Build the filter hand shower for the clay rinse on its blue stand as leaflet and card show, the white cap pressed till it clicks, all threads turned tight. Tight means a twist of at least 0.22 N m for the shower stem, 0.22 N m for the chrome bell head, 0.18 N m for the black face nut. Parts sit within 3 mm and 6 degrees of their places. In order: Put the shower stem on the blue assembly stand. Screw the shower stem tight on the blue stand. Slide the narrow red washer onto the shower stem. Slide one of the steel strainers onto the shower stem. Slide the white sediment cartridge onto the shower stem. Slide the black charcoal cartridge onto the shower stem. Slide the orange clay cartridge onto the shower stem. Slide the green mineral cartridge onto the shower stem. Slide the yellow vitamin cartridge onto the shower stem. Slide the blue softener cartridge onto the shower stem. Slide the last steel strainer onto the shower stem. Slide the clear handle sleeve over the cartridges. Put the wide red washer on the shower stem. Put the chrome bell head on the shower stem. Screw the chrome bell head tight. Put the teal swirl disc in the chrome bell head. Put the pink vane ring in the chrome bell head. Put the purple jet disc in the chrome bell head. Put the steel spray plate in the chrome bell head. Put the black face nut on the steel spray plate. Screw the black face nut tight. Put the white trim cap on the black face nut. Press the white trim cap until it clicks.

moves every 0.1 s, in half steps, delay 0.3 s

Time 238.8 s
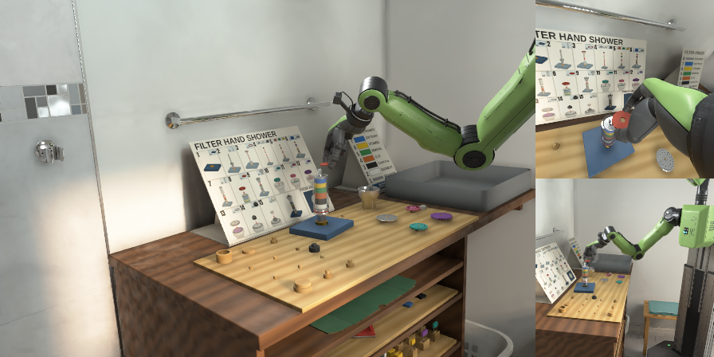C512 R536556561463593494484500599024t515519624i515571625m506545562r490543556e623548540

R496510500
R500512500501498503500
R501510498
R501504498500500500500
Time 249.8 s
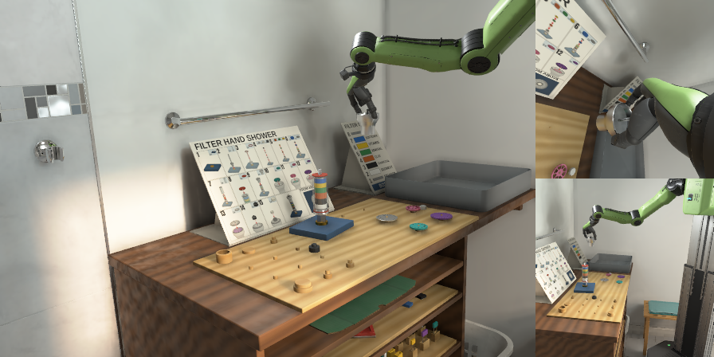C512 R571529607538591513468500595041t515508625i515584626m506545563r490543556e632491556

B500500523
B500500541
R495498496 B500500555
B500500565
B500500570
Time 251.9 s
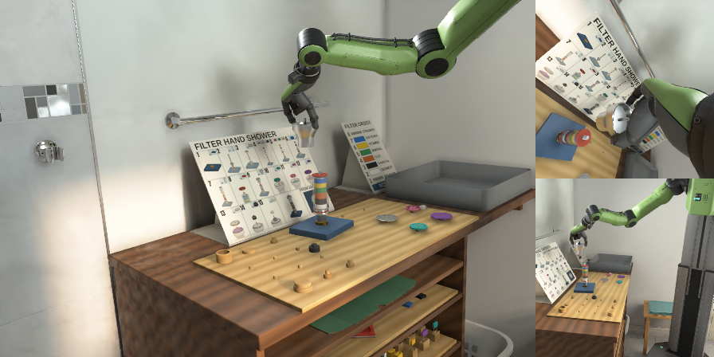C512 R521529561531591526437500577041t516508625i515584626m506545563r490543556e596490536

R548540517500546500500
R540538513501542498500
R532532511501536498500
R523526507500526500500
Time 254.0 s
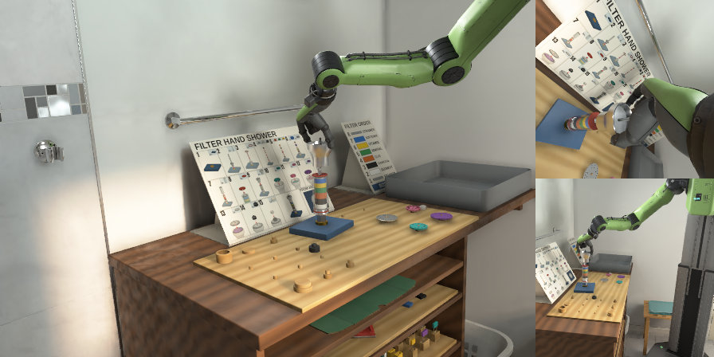C512 R530542559532591526437500577041t516508625i515584626m506545563r490543556e605495537

R501510498500494500500
R499510497500494500500
R499510497
R501506498500498500500
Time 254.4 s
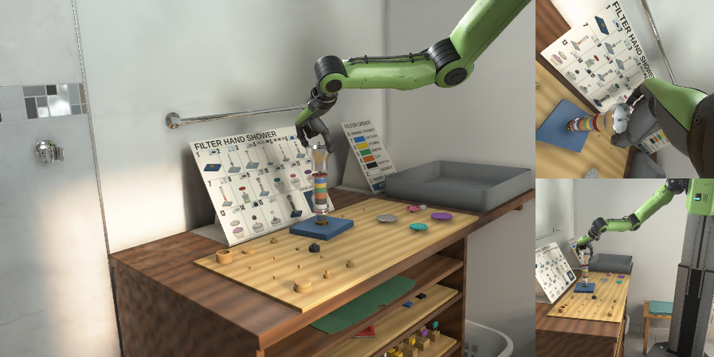C512 R530545559530591528432500573041t516508625i515584626m506545563r490543556e606496537

hold
R499498497
hold
Rt500519498
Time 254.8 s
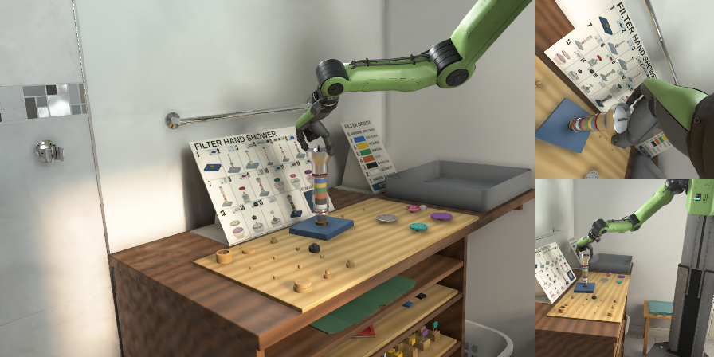C512 R530547559529591528430500571041t515508625i515585626m506545563r490543556e607497537

R500498500499508502500
R500498500496520505500t500518498i502481498
R501498503492546512500
R501498503489568517500i501482498
R502498505490580520500
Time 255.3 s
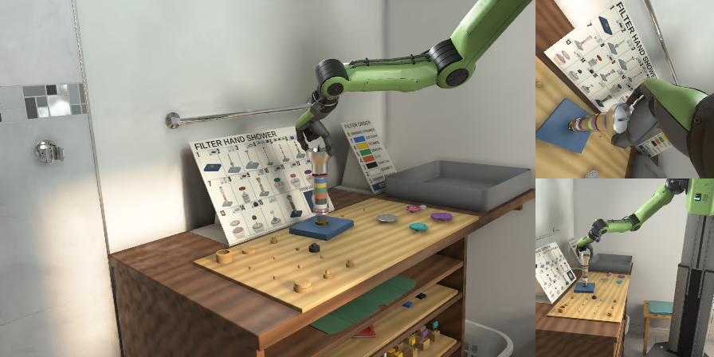C512 R530547559529592528431500573041t515508625i515585626m506545563r490543556e607497536

R503496504494584522500t502517499
R505496503497584521500
R505498503500584518500
R504498500501586516500
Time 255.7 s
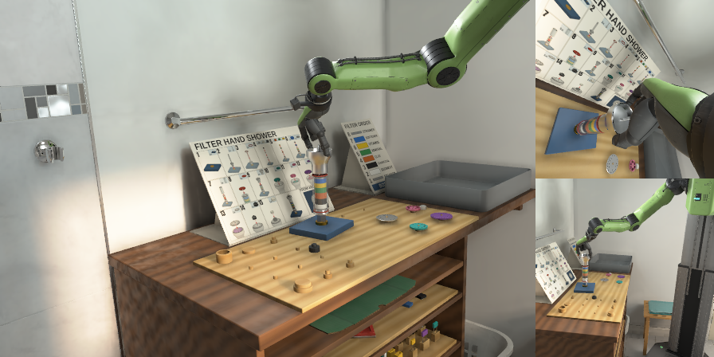C512 R530547559527596509468500595041t514509624i515585625m506545563r490543556e600496532

R504498500505584513500
R503498499505572509500
R504498497504554506500
R502498496503530504500
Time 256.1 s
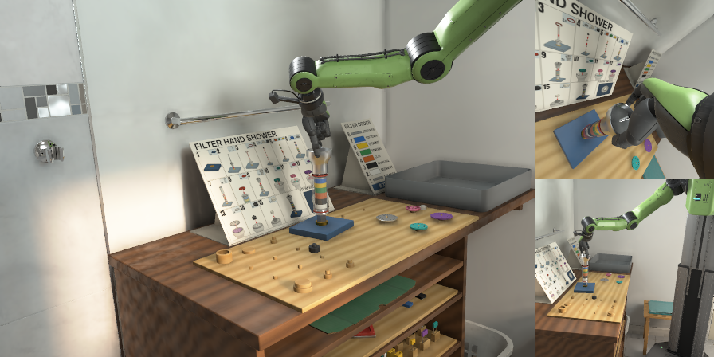C512 R530547559514599495528500596041t514509624i515585625m506545563r490543556e590492527

hold
R501498498500502500500
hold
hold
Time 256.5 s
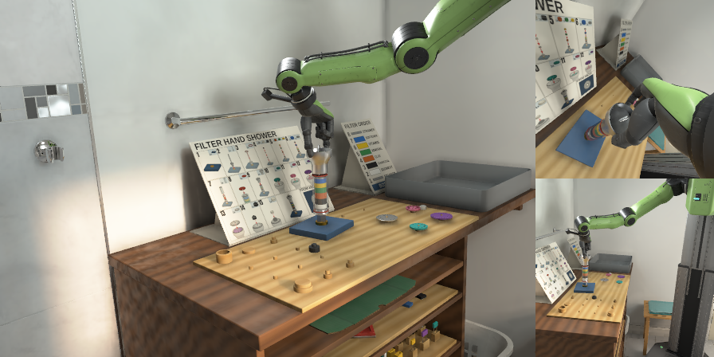C512 R530547559507600494564500577041t515509625i515585625m506545563r490543556e581487523

Rt501512499i500486499
R499500497502496501500t500504500i500495500
R499500497500488500500t500499500i500501500
R498500499498476499500t500498500i501502500
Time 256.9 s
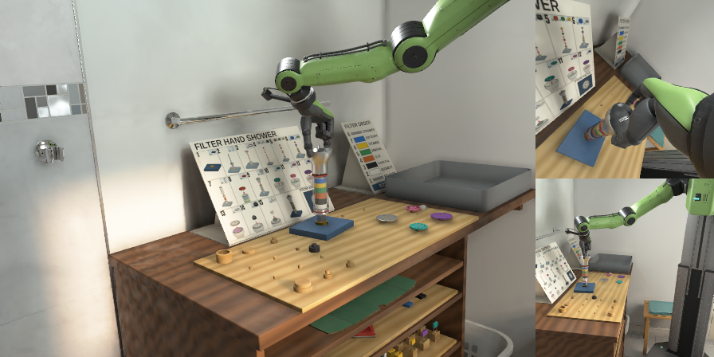C512 R530547559507600494565500576041t515509625i515585625m506545563r490543556e581486523

R497500501496448494500t499496500i500502500
R497500501495422488500t499495500i500503500
R498500499496408485500t500494500i500505500m500499505r500498504
R497500496498404481500t500496500i500504500m500500506r500499505
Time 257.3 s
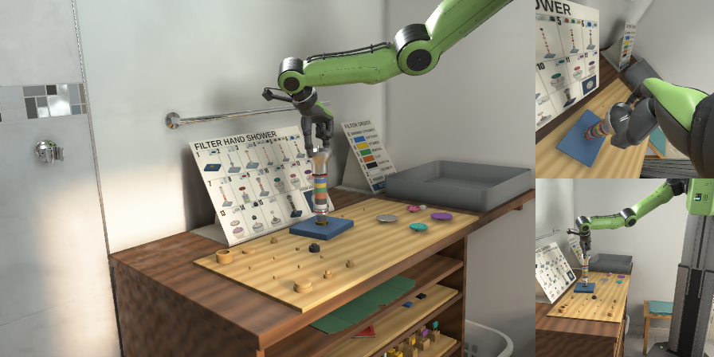C512 R530547559509599494555500584044t516507625i515588625m506545563r490543556e583488524

R496502494502406479500i500502500m500501507r500499505
R495502493504408478500m500500506r500499506
R495502493509408478500m500499505r500499505
R497502492513408478500r500499504
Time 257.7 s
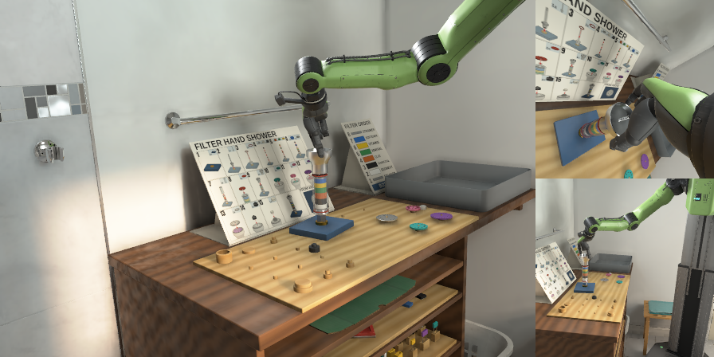C512 R530547559522597502492500600052t515501625i515593625m506544568r490542559e595494530

R500502491518408478500m500500502
R503504490520408481500r500500501
R504504491525408486500r500500501
R506504492527410491500
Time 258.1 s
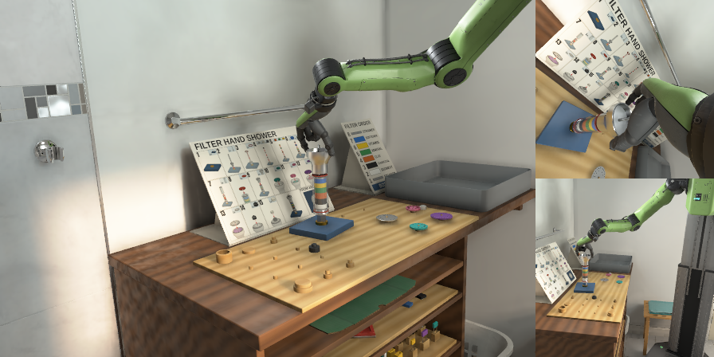C512 R530547559529592527432500573052t515501625i515593625m506543573r490541565e605497536

R508504493527410495500
R509506495523410498500
R512506499517414502500
R511504501508420502500
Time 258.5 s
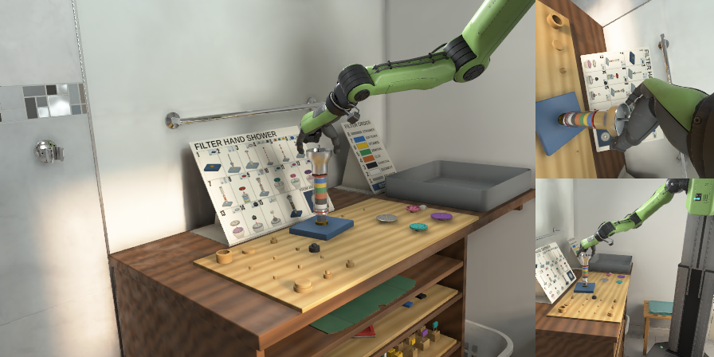C512 R530547558509581558401499516052t515501625i515593625m506544574r490540566e618494545

R510502503500426500500
R507500504495434497500
R506500505493444496500
R505500504495456497500
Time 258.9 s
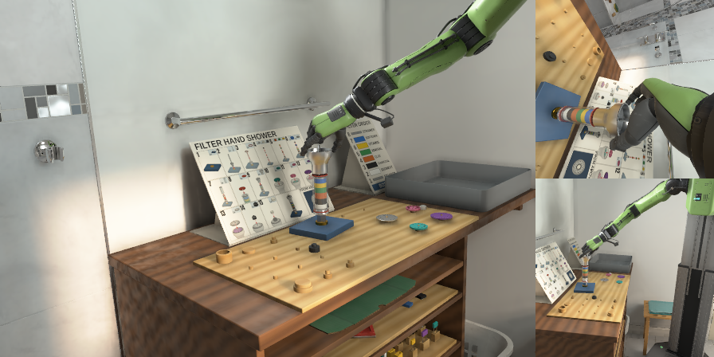C512 R530547558471574560410500456052t515501625i515593625m506544574r490540566e628479559

R503498504498476499500
hold
hold
hold
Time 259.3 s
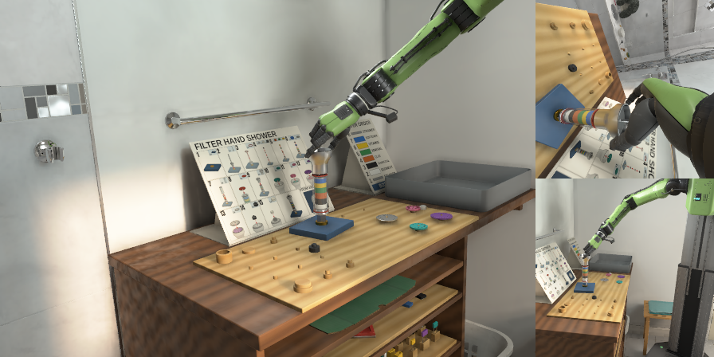C512 R531547558452577543433500426052t515501625i515593625m506544574r490540566e626465565

Rt500504500i500494500
hold
Rt500504500
Rt500504500i500495500
Rt500504500i500494500
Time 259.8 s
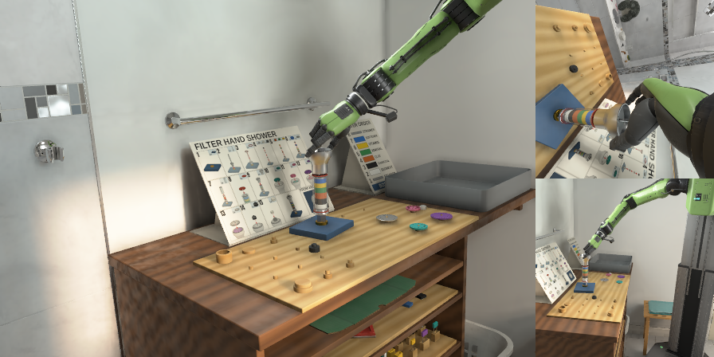C512 R531547558452577543433500426051t515502625i515592625m506544574r490540566e625464565

Rt499500500
Rt500503500
Rt500510500i500490500m500500498r500500498
Rt501518499i501484499m500500497r500500497
Rt500519499i501483499
R500500500500504500500t501519499i502482499m500500497r500500497
R501500498500510500500i502481498m500500497r500500497
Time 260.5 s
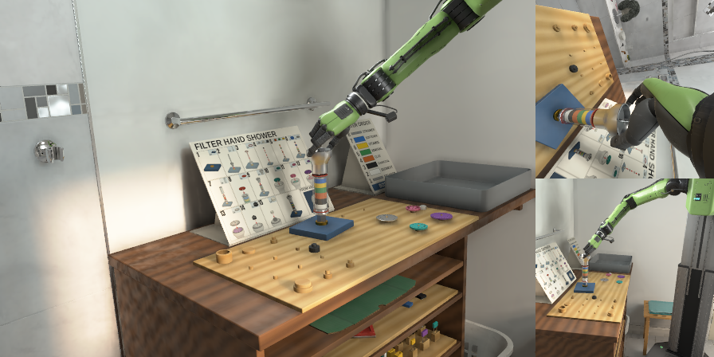C512 R531547558452577543433500426044t515506624i515585625m506544574r490540566e625464565

R497500496500524500500m500500497
R495500496504546502500m500500497r500500497
R495500496505562504500
R493500496504570502500i501482498m500500497r500501497
